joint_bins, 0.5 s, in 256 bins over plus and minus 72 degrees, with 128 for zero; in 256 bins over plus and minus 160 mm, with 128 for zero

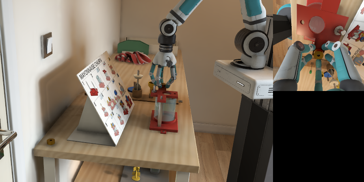R joints 12 9 133 0 37 50, 425 -74 1006, 0 0 -100, 48 -88 0, 40, tips 0 -28 147, 27 -9 146, 16 23 147, -16 23 146, -27 -8 146. Torso joints 746. Base. Camera 874 1173 1433, -24 -91 -34, -97 23 5

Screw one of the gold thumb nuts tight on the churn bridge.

128 128 128 127 128 28 65 128 128 128 128 128 128 128 128 128 128 128 128 128 128 128 128 128 128 128
